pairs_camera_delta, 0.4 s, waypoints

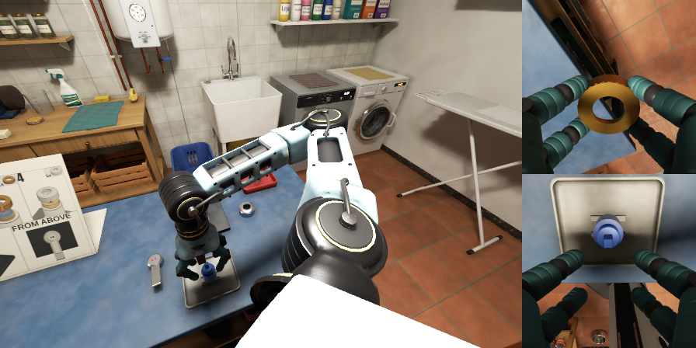R -129 209 500, 0 78 63, 93 -23 28, 38, tips 18 -27 131, 19 27 131, -19 27 131, -19 -27 131. L -531 355 207, 0 78 63, -17 62 -77, 28, tips 19 22 129, 19 -23 130, -19 -21 130, -19 21 130. Base. Head -66 39. Camera 1450, 0 -78 -63

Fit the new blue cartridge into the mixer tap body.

R: position x=-1 y=+31 z=+27 grip=-1 thumb thumb_x=+0 thumb_y=-1 thumb_z=+0 index index_x=+0 index_y=-1 index_z=+0 middle middle_x=+0 middle_y=+0 middle_z=+0 ring ring_x=+0 ring_y=+0 ring_z=+0 | L: position x=+0 y=+0 z=+0 grip=-15 thumb thumb_x=-2 thumb_y=-26 thumb_z=-12 index index_x=+5 index_y=+42 index_z=-27 middle middle_x=+5 middle_y=+39 middle_z=-24 ring ring_x=+5 ring_y=-39 ring_z=-23 | base forward=+0 left=+0 turn_left=+0.0
